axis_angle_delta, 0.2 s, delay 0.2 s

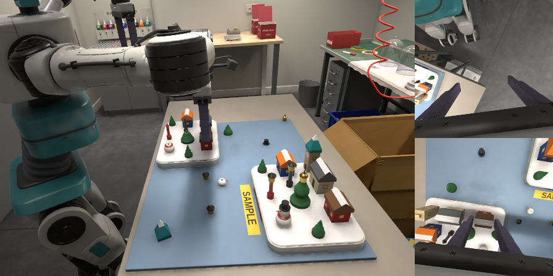R 398 -263 87, 0 0 -100, -54 -84 0, 56. L 373 235 264, 0 0 -100, 0 100 0, 128. Base. Camera 42 -856 473, 45 74 -51, 83 -55 -6

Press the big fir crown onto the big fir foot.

right position: 4.0 1.8 4.7
left position: 0.0 0.0 0.0
base: 0.0 0.0 0.0
